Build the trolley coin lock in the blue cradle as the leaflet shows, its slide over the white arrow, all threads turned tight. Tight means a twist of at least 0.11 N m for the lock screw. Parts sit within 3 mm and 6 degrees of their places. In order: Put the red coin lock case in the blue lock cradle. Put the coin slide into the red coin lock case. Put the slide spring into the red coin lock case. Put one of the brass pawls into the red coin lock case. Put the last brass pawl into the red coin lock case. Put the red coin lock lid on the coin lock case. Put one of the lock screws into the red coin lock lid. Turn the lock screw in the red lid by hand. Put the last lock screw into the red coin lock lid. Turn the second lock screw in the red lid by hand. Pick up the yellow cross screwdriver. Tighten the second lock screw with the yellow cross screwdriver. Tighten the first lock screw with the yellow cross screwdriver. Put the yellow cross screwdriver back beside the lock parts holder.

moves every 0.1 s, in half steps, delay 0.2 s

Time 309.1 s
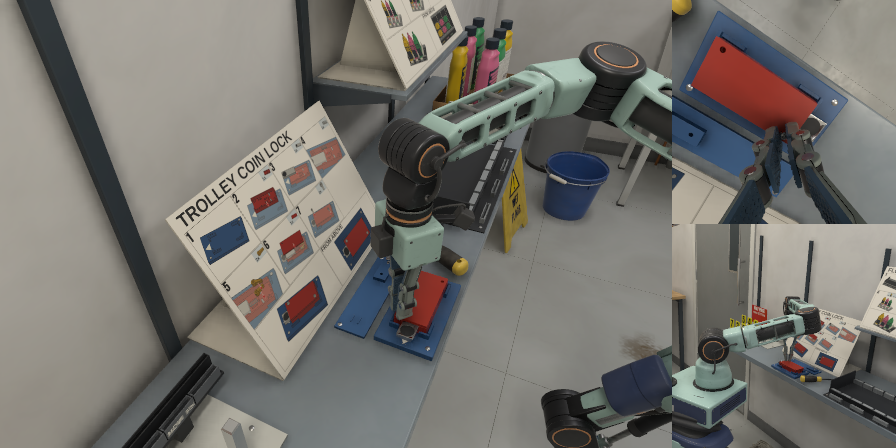C538 R521642376500600499537499407008e598569419

R500500500500508500500
R500500500500544500500
R500500500500582500500
R500500500500598500500
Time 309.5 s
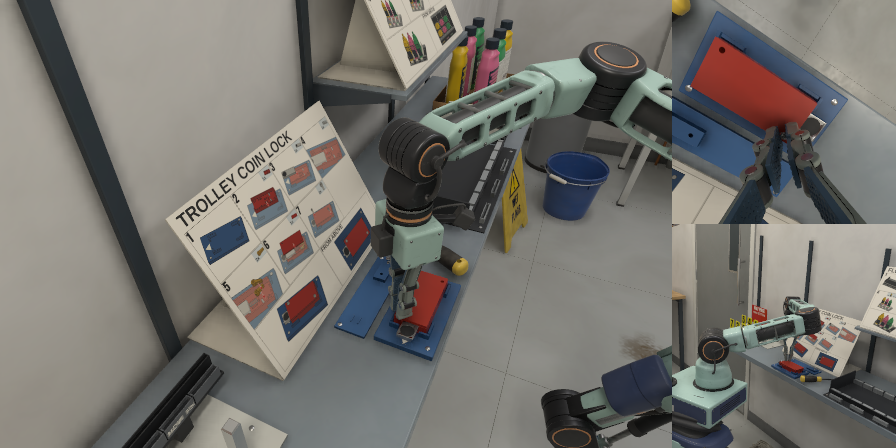C538 R521642376500600499530499405008e598567419

R500500500500604500500e503482495
R500500500500604500500
R500500500500606500500
R500500500500602500500
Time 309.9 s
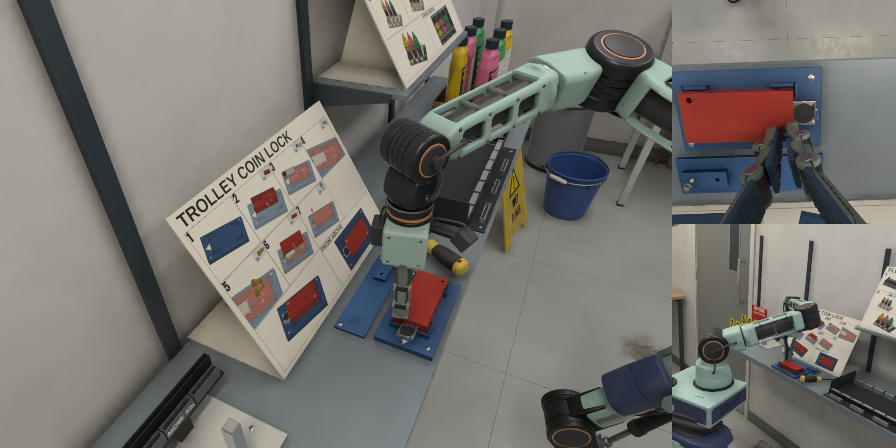C538 R521642376500600500458500409008e599563418

R500500500500604500500e502482493
R500500500500604500500
R500500500498604501500
R500500500498604501500
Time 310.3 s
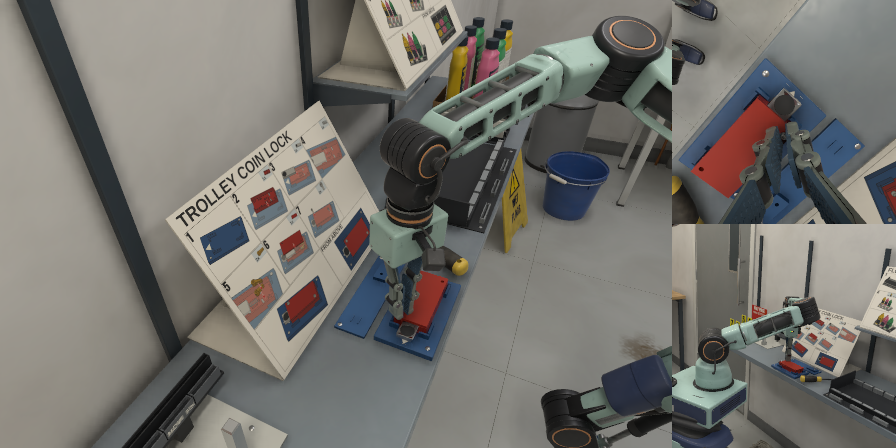C538 R521642375500600500406500466008e599558416

R500500500500604500500
R500500500500604500500
R500500500500604500500e501474485
R501500502500604500500
